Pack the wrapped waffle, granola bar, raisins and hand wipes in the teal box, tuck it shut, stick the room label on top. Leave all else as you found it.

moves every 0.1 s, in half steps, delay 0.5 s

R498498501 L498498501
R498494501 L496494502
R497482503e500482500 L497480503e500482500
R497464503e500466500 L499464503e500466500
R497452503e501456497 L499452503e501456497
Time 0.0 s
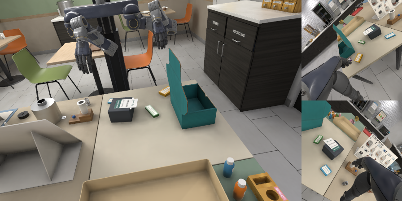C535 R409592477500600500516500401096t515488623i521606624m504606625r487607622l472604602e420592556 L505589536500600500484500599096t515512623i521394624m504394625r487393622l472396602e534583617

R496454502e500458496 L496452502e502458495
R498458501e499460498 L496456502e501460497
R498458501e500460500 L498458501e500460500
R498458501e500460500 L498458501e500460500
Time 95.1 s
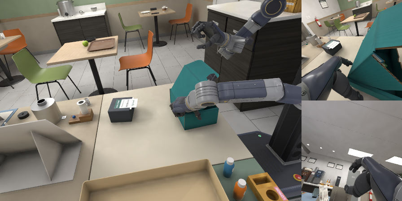C535 R541555433414521453469406515045t515516624i523577626m506577626r490541566l479539559e612603523 L529626401522593528578501438096t515510623i524399626m507395625r490460566l479461560e613580356

R516530491525502451500e452426488
R531534485528502447500e455434475
R534538483529502445500e458438461
R534538483527502445500e463444453
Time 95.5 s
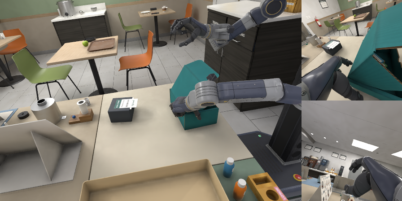C535 R524553435421541455451413507046t515516624i523577626m506577626r490541566l479539559e597589526 L529626401522593528578501438096t515510623i524397625m507395625r490460566l479461560e613580356

R535538485528502447500e469452446
R533538486528502447500e474460444
R531536487525502451500e480464448
R528530488522502458500
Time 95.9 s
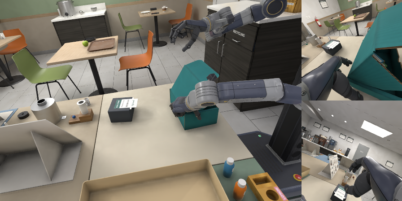C535 R526559434438570464426432496046t515516624i523577626m506577626r490541566l479539559e587573523 L529626401522593528578501438096t515510623i524396625m507395625r490460566l479461560e613580356

R524524490518500464500
R518520492513500473500
R513516495509500481500
R508508499506500489500
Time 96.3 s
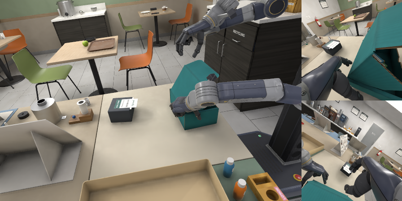C535 R535570431476596485404474486046t515516624i523577626m506577626r490541566l479539559e580563513 L529626401522593528578501438096t515510623i524396625m507395625r490460566l479461560e613580356

hold
hold
hold
R502512499500498494500 L504498500500498500500
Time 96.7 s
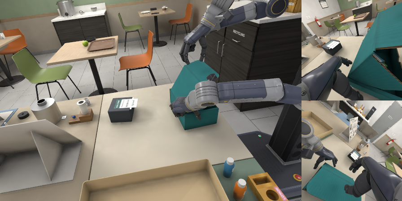C535 R541577429504600499401503485046t515516624i523577626m506577626r490541566l479539559e578559504 L529626401522593528578501438096t515510623i524396625m507395625r490460566l479461560e613580356

R504524498501496487500 L508498499
R506534500502496484500 L511498500500496500500
R509538501503496486500 L513498499500494500500
R512540502501496493500 L510498498
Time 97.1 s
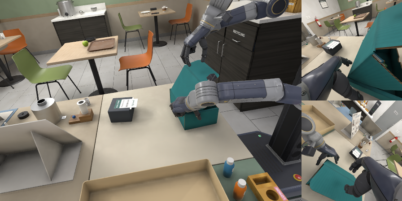C535 R542578429509600501401509486046t515516624i523577626m506577626r490541566l479539559e578558502 L529626401522593528578501438096t515510623i524396625m507395625r490460566l479461560e613580356

R516538502499498503500 L508498499500496500500
R518532506498500516500e508524525
R518526506496500526500
R518522506492500534500
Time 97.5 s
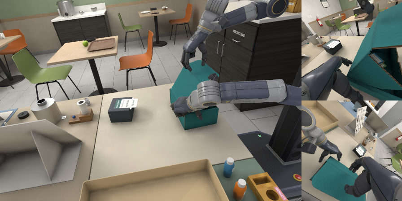C535 R543584428518598503403518483046t515516624i523577626m506577626r490541566l479539559e578560501 L530626401521593529580501440096t515510623i524396625m507395625r490460566l479461560e614581355

R517520504492500538500m500501499
R515520505493500540500t500502500 L503498501
R512522504492500538500
R508524503493500535500e517526525
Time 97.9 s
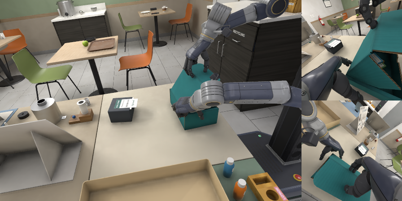C535 R545591428515599503403515482046t515516624i523577626m506577626r490541566l479539559e579565503 L531626400521593530581501442096t515510623i524396625m507395625r490460566l479461560e616582354

R505526502494500533500t501503500e516522522
R503526501494500528500e515524515
R501528502495500524500e515524511
R498530501497502519500e513520510
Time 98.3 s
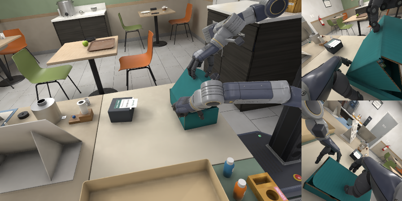C535 R548596429484599497403484482047t515515624i523577626m506578625r490541566l479539559e583573510 L531625400521593530581501442096t515510623i524396625m507395625r490460566l479461560e616582354

R496530500497502514500
R496530502498500510500
R498528501499500509500
R501528502498500512500 Li501501500
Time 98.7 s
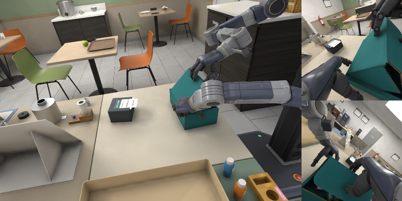C535 R548600429465593493408464483047t515516624i523577626m506578625r490541566l479539559e586578515 L531626400521593530581501442096t515510623i524396625m507395625r490460566l479461560e616582354

R503528503497500514500
R509526505497502519500
R511526506497502523500r500499501e512516504 Li502501500
R516524506496502521500e510514504
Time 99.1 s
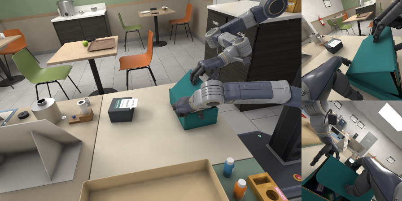C535 R548606429454589491413453484046t515517624i523577626m506578625r490541566l479539559e589582516 L531626400521593530581501442096t515510623i523395625m507395625r490460566l479461560e616582354

R518520506497500514500
R519516505501500502500i500499499 Li502499500
R520512507502500488500m500498500 Li502498499
R518510506504500474500i500498499m500499500 Li502497499
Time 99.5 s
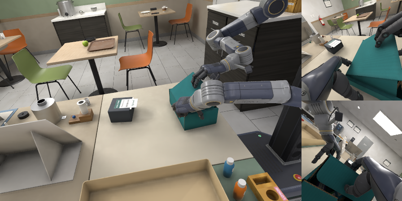C535 R549611429444582489419443485047t515516624i524578626m506578625r490541566l479539559e592586517 L531625400520593530581501442096t515510623i523397625m507395625r490460566l479461560e616582354

R515510505508502466500t500507500i500496500m500496500r500501499l500500499 Li500497499
R512512504508500462500t500507499i500496500r500500497l500500498e492494492 L498490496i499497499
R510514502508500462500t499498500i500498501m500497500r500501500l501500500e491490493 L496480491
R507514501507500465500r500500501e492492492 L497468482
